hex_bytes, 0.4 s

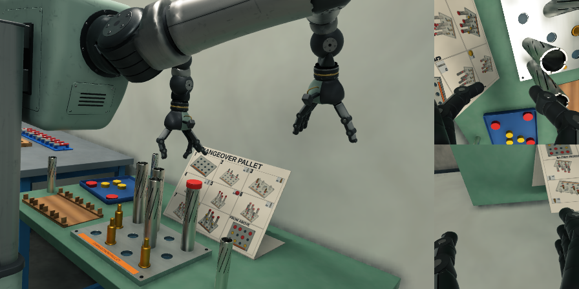R 301 98 940, 22 94 27, -75 -1 66, 126, tips 0 -75 145, 23 74 147, 0 74 147, -23 74 147. L -111 258 1170, 1 100 0, -87 1 -50, 58, tips 0 39 145, 23 -101 131, 0 -37 146, -23 -100 132. Base. Camera 524, 2 18 98, 99 -12 0

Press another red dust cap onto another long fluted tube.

7FF8047FF8008008000008008008008008008008008008008008008003337898378017E94868FD8007F68008007F57F28008077FF800800800800800800
